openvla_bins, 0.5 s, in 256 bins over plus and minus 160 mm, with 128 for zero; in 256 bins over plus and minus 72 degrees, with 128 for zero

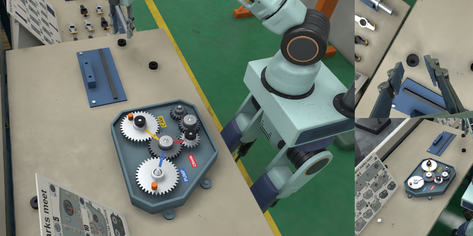R -202 -324 1277, -6 66 75, 92 32 -21, 48. Base. Camera 828, 7 -65 -75

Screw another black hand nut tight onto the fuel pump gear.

126 134 133 128 129 129 89 128 128 128
